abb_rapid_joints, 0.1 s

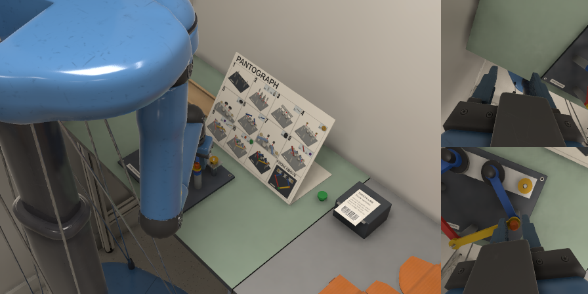R joints -18 -26 125 -2 -87 8, 312 -147 899, 21 4 -98, 17 -98 0, 28. L joints 8 -9 121 0 -112 -8, 368 254 943, 0 0 -100, -1 -100 0, 60. Torso joints 781. Base. Camera -679 -744 2146, 62 33 -72, 47 -88 0
T_ROB_R: MoveAbsJ [-17.9,-25.7,125.2,-1.5,-87.5,7.8], vmax, fine, tool0;
T_ROB_R: g_MoveTo 28.0;
T_ROB_L: MoveAbsJ [7.6,-8.6,120.9,0.1,-112.3,-8.0], vmax, fine, tool0;
T_ROB_L: g_MoveTo 59.9;
Set_torso [780.6];
Set_base [0.0,0.0,0.0];

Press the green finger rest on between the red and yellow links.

T_ROB_R: MoveAbsJ [-13.6,-25.3,128.1,-0.2,-90.7,1.6], vmax, fine, tool0;
Set_base [0.1,0.0,0.0];
